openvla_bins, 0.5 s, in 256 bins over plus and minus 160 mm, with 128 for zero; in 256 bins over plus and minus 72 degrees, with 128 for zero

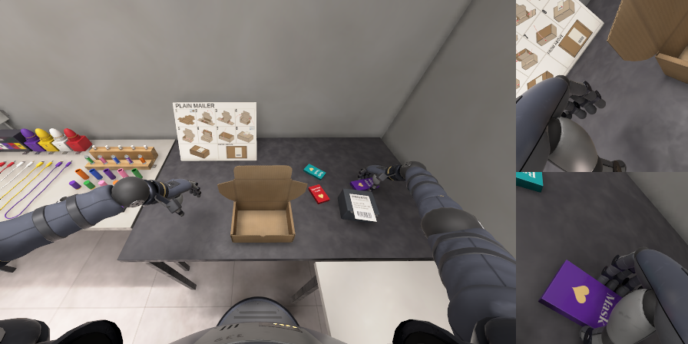R 520 55 832, 0 67 74, -24 -72 65, 54, tips 15 11 125, 20 80 125, 4 80 125, -13 80 122, -27 81 109. L -244 111 614, 0 67 74, -41 68 -61, 70, tips 15 -4 124, 21 -89 126, 4 -89 125, -12 -90 122, -28 -92 108. Base. Head 0 48. Camera 673, 0 -67 -74

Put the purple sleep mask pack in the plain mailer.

128 114 113 128 128 128 94 129 142 126 128 120 127 128 124 128 128 127 127 128 125 128 128 128 128 128 128 128 185 128 128 128 128 128 128 128 128 128 128 128 128 128 128 128 128 128 128 128 128
